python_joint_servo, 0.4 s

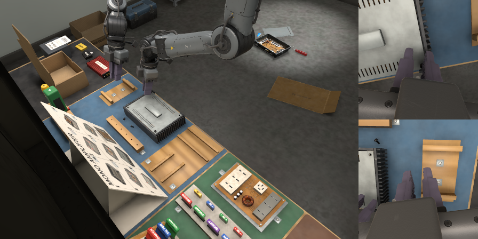R joints -18 41 -41 108 -4 -51 47, 276 -210 132, 34 7 -94, 20 -98 0, 17. L joints 10 6 -86 76 5 -66 59, 206 -97 81, 22 -8 -97, -38 -93 -1, 17. Torso joints 767. Base. Camera 645 677 868, -40 -53 -75, -74 66 -7
right.servo_j([-0.306, 0.715, -0.709, 1.881, -0.065, -0.897, 0.824])
right.gripper.move(0.017)
left.servo_j([0.175, 0.097, -1.493, 1.329, 0.086, -1.148, 1.033])
left.gripper.move(0.017)
torso.move(0.767)
base.move(0.000, 0.000, 0.000)

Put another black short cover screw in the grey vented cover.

right.servo_j([-0.306, 0.715, -0.709, 1.879, -0.066, -0.896, 0.824])
left.servo_j([0.098, 0.024, -1.017, 1.267, -0.073, -1.229, 1.049])
left.gripper.move(0.022)
